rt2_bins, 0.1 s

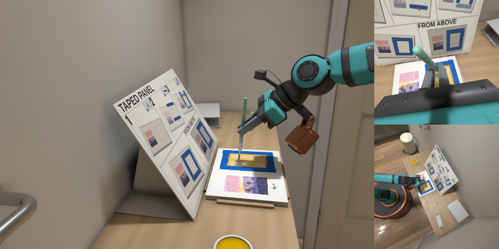R 558 178 122, 64 38 -67, 62 -77 15, 11. Camera 94 714 409, 75 -56 -36, -61 -79 -6

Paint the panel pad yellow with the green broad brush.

0 131 123 128 128 128 128 255
